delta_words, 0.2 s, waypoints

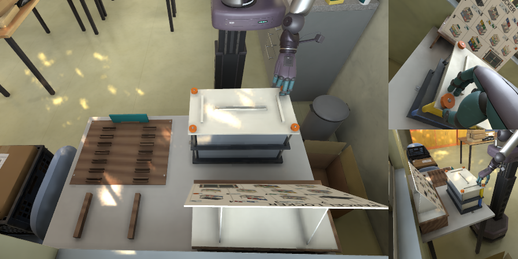R 316 664 652, -2 100 0, -14 0 -99, 32, tips 15 24 124, 24 71 125, 6 70 125, -10 40 65, -21 40 58. Base. Camera 917, -5 82 57, 100 6 0

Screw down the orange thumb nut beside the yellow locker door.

R right 5 away 1 tipaway 1 ccw 35 tipright 1 open 1t500500500i500500500m500499500l500499501 B500500500
